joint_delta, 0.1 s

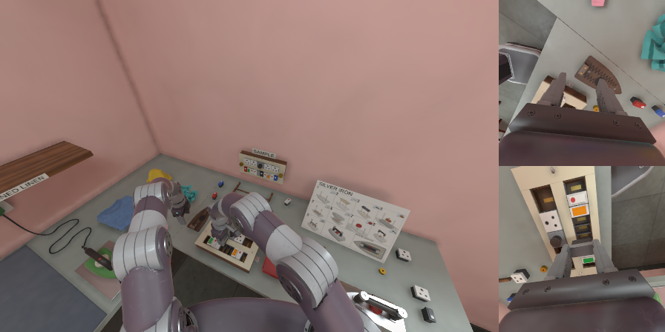R joints -42 52 24 65 0 40 -25, 420 133 140, -1 -1 -100, -92 39 1, 42. L joints 20 55 26 55 0 42 -108, 537 362 131, 1 0 -100, 100 3 1, 58. Torso joints 827. Base. Camera 29 5 914, 77 2 -64, 2 -100 0

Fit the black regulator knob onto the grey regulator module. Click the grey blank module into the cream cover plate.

R489554491457506492507490 L499498501502500499502500 B500500500
